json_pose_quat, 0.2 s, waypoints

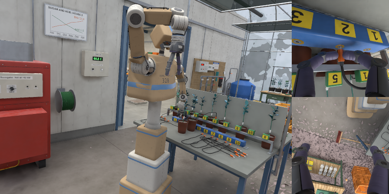R 275 -365 582, 0 0 -100, 0 100 0, 126, tips 0 -74 146, 0 74 147. L 16 658 62, -10 66 -75, -99 -12 3, 7, tips 0 12 130, 0 -11 131. Base. Camera 648 -1255 625, -49 85 -18, 85 52 9
{"right": {"position": [0.275, -0.365, 0.582], "rotation": [0.001, 0.000, -1.000, -0.001], "gripper": 0.126, "thumb": [0.000, -0.074, 0.146], "index": [0.000, 0.074, 0.147]}, "left": {"position": [0.016, 0.658, 0.062], "rotation": [0.225, -0.696, 0.624, 0.274], "gripper": 0.007, "thumb": [0.000, 0.012, 0.130], "index": [0.000, -0.011, 0.131]}, "base": [0.000, 0.000, 0.000]}

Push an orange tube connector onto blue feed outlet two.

{"right": {"position": [0.275, -0.364, 0.582], "rotation": [0.000, 0.000, -1.000, -0.001]}, "left": {"position": [0.015, 0.655, 0.054], "rotation": [0.220, -0.696, 0.626, 0.274], "gripper": 0.000, "thumb": [0.000, -0.010, 0.113], "index": [0.000, 0.021, 0.101]}, "base": [0.000, 0.000, -0.001]}
